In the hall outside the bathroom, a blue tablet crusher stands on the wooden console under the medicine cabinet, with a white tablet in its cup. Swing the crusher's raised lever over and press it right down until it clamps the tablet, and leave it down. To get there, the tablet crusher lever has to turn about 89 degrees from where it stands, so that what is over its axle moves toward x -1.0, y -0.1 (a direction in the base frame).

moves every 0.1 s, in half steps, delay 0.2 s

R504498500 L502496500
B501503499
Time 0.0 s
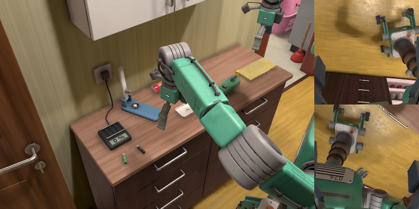C543 R595650496500600500556500583116e668620533 L510668420500600500556500583116e546622343

B505513497
B511525494
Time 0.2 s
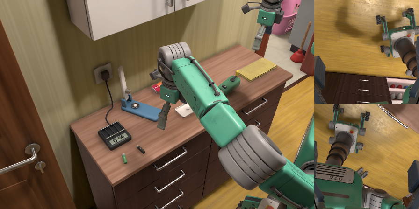C543 R596650496500600500556500583116e668620533 L510668420500600500556500583116e546622343

L496502492 B516538490
R485496483 B520548488
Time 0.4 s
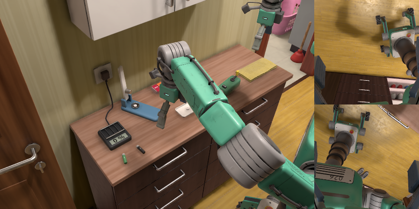C543 R594650496499600499556501583116e664620530 L508667420499600499556501583116e541622341

B523556487
B525559486
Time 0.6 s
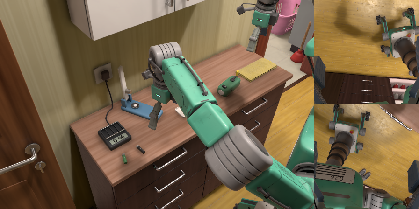C543 R585650491500600499558501582116e657620523 L499668416500600499558501582116e531622336

B525559485
B525556485
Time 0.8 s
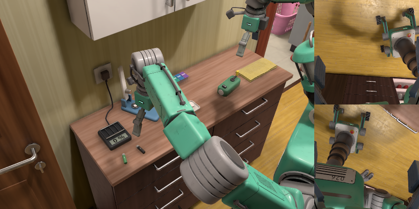C543 R574650482500600500559500580116e647620515 L486668410500600500559500580116e518622331

B523551486
B519543489
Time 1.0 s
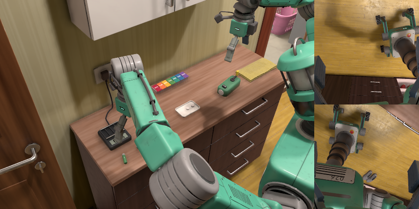C543 R564650476501600500561499579116e639620509 L474669406501600500561499579116e505622327

B514533492
B510523494
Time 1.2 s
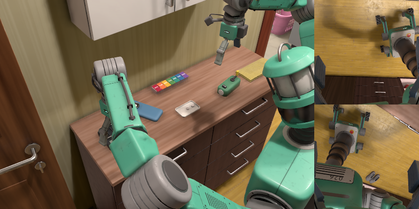C543 R556650472501600500563499578116e633620504 L465669403501600500563499578116e495621325

B505511497
hold
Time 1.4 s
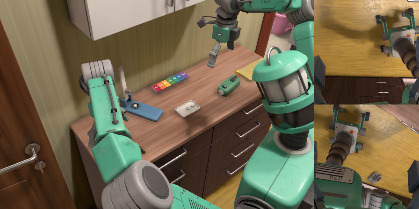C543 R552650470501600500563499577116e630621501 L460669402501600500563499577116e490621324

hold
R508498504
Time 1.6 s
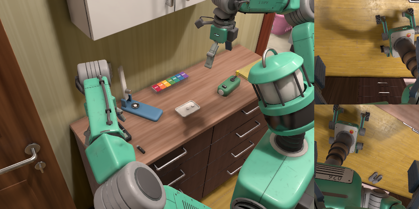C543 R552650470500600500563500577116e629621501 L460669402501600500563500577116e489621324

hold
hold
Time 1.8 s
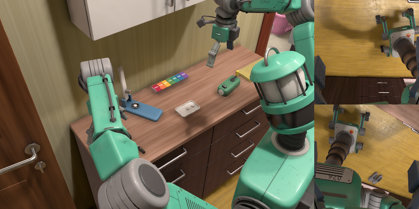C543 R554650472500600500563500577116e630621501 L462668404500600500564500577116e490621324

hold
hold
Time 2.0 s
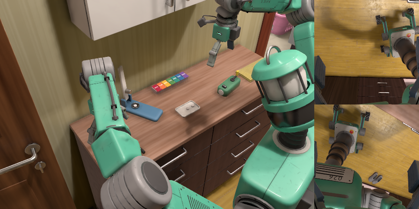C543 R553650471500600500563500577116e628620500 L461668403500600500563500577116e489621323

hold
hold
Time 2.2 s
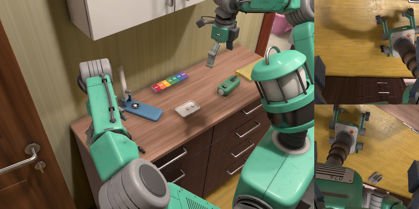C543 R552650470500600500563500577116e628620500 L460668402500600500563500577116e489622322

hold
R484510509502498506460 L507508522504508502460
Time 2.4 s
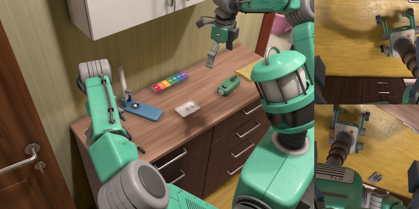C543 R552650470500600500563500577116e628620500 L460668402500600500563500577116e489622322

R461524516507498510460 L511520545508516504460
R439536525509496514460 L514532569510522505460
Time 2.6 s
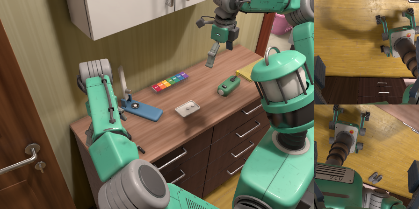C543 R551650471499600501563500578116e628621500 L461669404500600501565499576116e489622323

R428542530511496517500 L517538583514526507460
R420546535513496521460 L519542593516530507460e481520551
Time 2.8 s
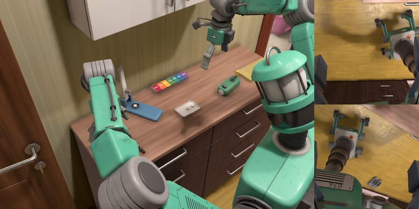C543 R545654473495600504562500578103e624622501 L462672411498600505571498571092e488622327

R418548537513496521460 L519544595516532507460e477524555
R414546539513494521460 L520548597518532507460e479526557
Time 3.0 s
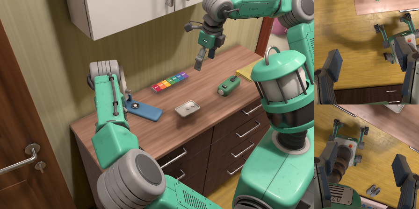C543 R536660477488599508561501579076e621623502 L464677420497599510578496563074e486624332

R412546541513494523460 L520550597519534509460e481528559
R412544541515494523460 L519550595519534509466e481534561
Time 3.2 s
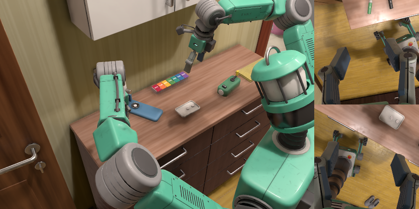C543 R527665481481597512559502580076e617625502 L465683431496599517585494553034e484626338

R414540541515496523460 L517548595518532507500
R412540543513496523460 L517550595518532507500
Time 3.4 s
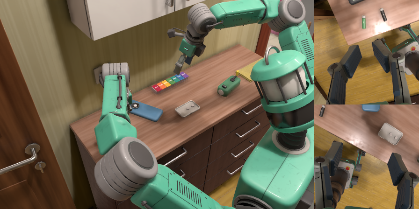C543 R518670486473595517557502582043e613628503 L467688441496597523591494542000e483629344

R410538545513494523467 L517554593519534509500
R411536547513494523500 L517556591519534509500
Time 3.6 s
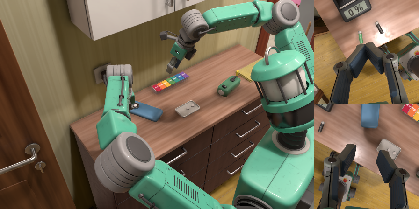C543 R508674490466592521556502583013e608631503 L469694451497596529595494531000e481633351

R411532547513494523500 L517558591520532507500e482560563
R411528551515496523500 L515558591520532507500e484566563
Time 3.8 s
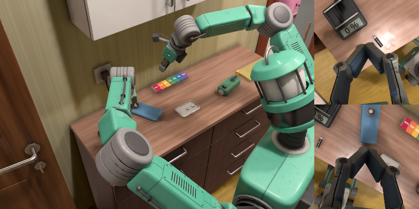C543 R499678495459588524554503584000e603634503 L471700460498594535598496518000e480637357

R411526553515496523500 L513560587519532509500e488570565
R413522553515494523500 L513562585519532509500
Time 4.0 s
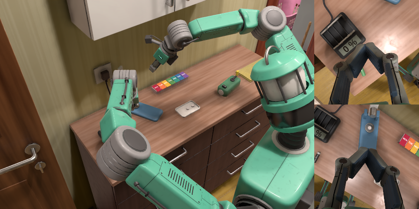C543 R489682501452583527552502585000e599637503 L472706470500591541600497507000e479643364

R413520555513494521500 L515566583518532507500
R413514559513496523500 L513570581518534507500
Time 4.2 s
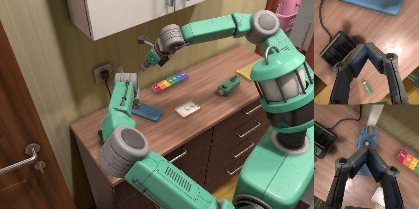C543 R480685506445578531551502586000e594641503 L473713479503588547600500495000e478650370

R413512561513496523500 L510572578519532509500
R423506556513496521500 L508570566519530509500
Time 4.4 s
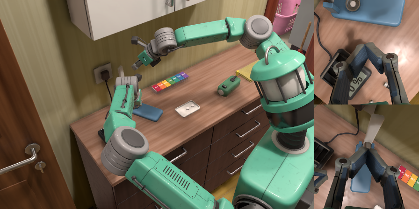C543 R470687513439572533549502587000e588646502 L475721488507586551598502483000e478659376

R435500550513496517500 L507562552516526507500
R450494539511496515500 L504550536512520505500
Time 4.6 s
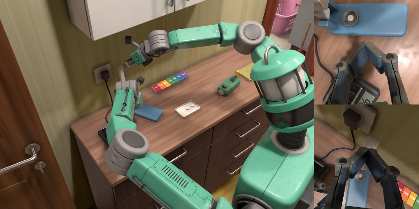C543 R461688519434566535547501588000e583651500 L476729496510583555596507472000e479667382

R466494528507498512500 L503536526508514504500
R485494515504500508500 L501518512
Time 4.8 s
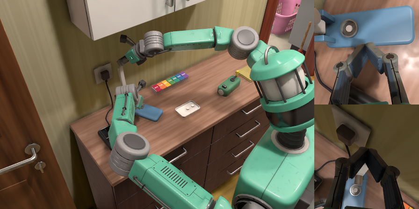C543 R456688523430562536546500589000e579655499 L476735500514580558593509465000e479674385

R496494504502500504500 L502504502502502502500
hold
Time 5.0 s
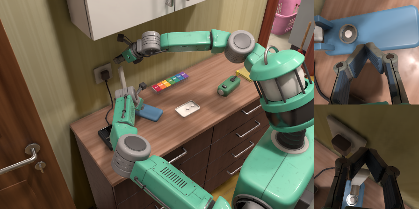C543 R453688526428559537546500589000e577657498 L476737502515580559592510462000e480678387

hold
hold
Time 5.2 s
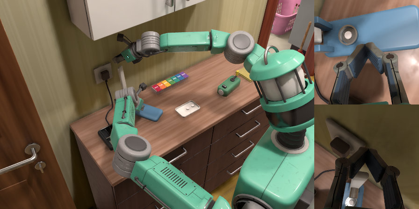C543 R453688526428559537546500589000e577657498 L476737502515579559592511462000e480678387

R504498498
L502496496
L502494494
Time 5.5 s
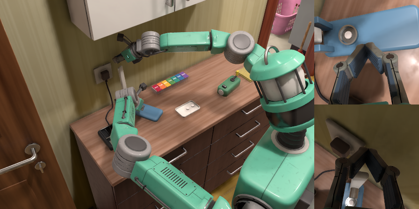C543 R453688526428559537546500589000e577657498 L476737502515579559592511462000e480678387

L502492494
L502494496
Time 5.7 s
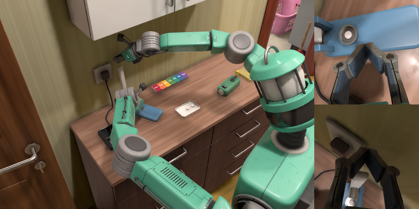C543 R453688526428559537546500589000e578657498 L476737502515579559592511462000e480677386

hold
hold
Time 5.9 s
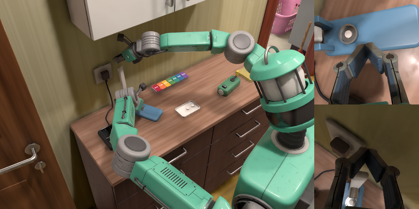C543 R453688526428559537546500589000e578657498 L476737502514579559592511462000e480677386

R502510496 L507522518
R500524496 L510544535
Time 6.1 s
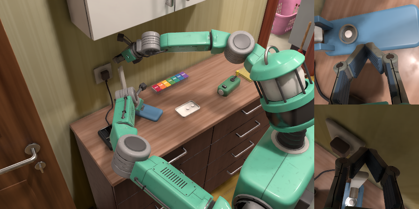C543 R453688526428559537546500589000e578657498 L476737502514579559592511462000e480677386

R500532498 L510552533
R502530500 L505542520
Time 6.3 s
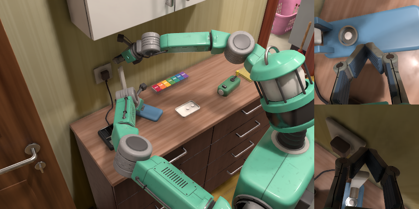C543 R453691525428559537546500589000e577658498 L477742505515579559592511462000e483682391

R506524496 L504534504e511542515
R508522494 L506528496
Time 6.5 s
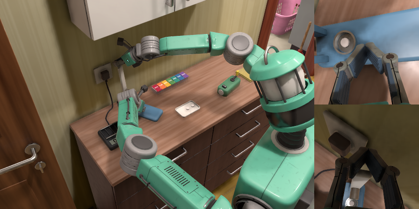C543 R453694526428559537546500589000e577659499 L477747508515579559592511462000e485686394

R514526491 L504532492
R519532489 L498536496
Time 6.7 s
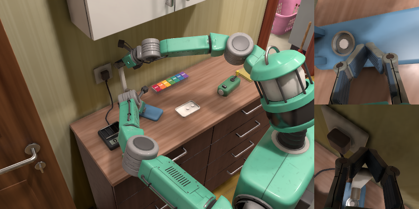C543 R454695525427558537546500589000e577660499 L478747508515579560592512462000e485687393

R533536482
R547540475 L496536498
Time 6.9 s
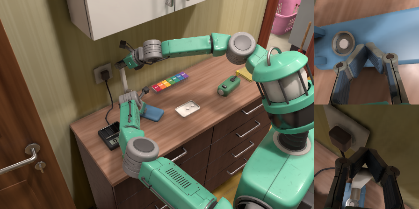C543 R456695524427557538546500589000e579659501 L478747508515578560592512462000e485688394

R558544471 L496536498496500500500
R566548466
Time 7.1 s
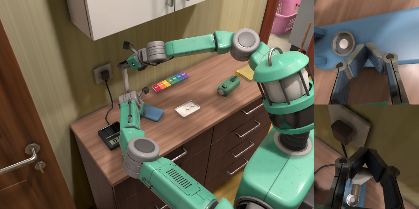C543 R461695522427556538546500589000e584655503 L478747508515578561592512462000e485688394

R570554464
R572556464
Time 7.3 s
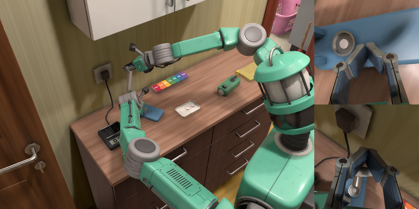C543 R468696518427557538546500589000e590651506 L478747508515578561592512462000e485688394

R574552464496500492500
R572554464493500488500
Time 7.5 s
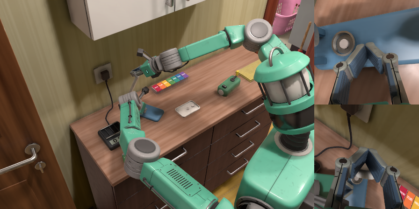C543 R476701514427558537546500589000e595649508 L478747508515578561592511462000e485688393

R564558466493500486500
R558562471491500484500 L496534498
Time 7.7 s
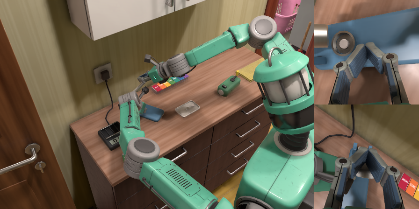C543 R483707510430561536546500589000e599648510 L478747508516578561592511462000e485688393

R545564475491500484500 L496526498
R533564482493500484500e499518512 L494514498
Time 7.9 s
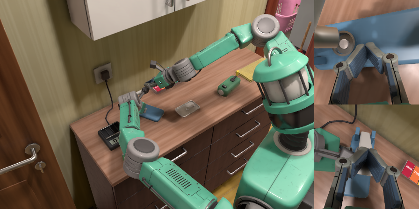C543 R490713507432565535546500589000e601648512 L478747508516578560592511462000e485688393

R523560487493500486500 L492502494
R518554491495500490500 L487488487
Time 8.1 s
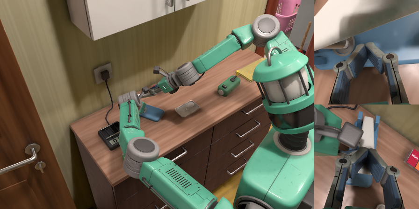C543 R493719505436569533546500589000e602649513 L478747508516579560592510462000e485688394

R514540493498500492500 L482474471
R510528493498500494500 L484462463
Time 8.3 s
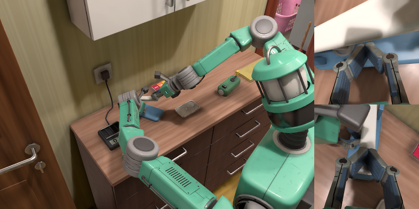C543 R495725504438572531546500589000e601651514 L477746507515579559592510462000e484686393

R506514494 L488472471
hold
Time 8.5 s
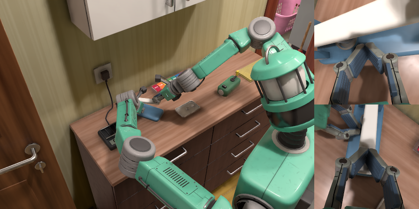C543 R496728504440573531546500589000e601652514 L475743504515579559592511462000e481683389

hold
hold
